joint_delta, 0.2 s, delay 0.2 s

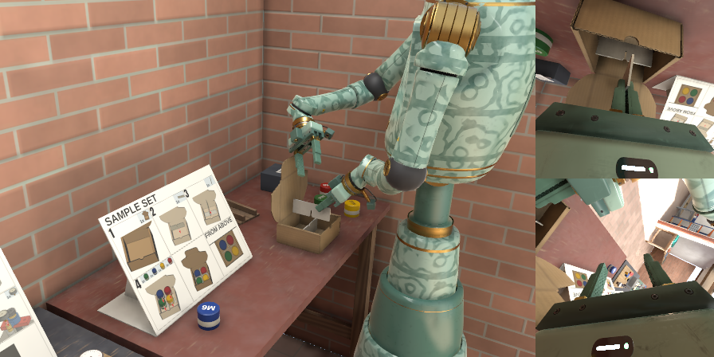R joints 37 18 -62 80 113 -77 5, 348 50 275, -31 74 -59, -67 28 69, 64. L joints 9 9 -73 81 -16 -67 96, 320 -20 122, 69 -15 -71, 21 98 0, 2. Torso joints 577. Base. Camera 53 1400 784, 27 -89 -37, -95 -30 1

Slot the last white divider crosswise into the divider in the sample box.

L507477498451480524518498 B500500500
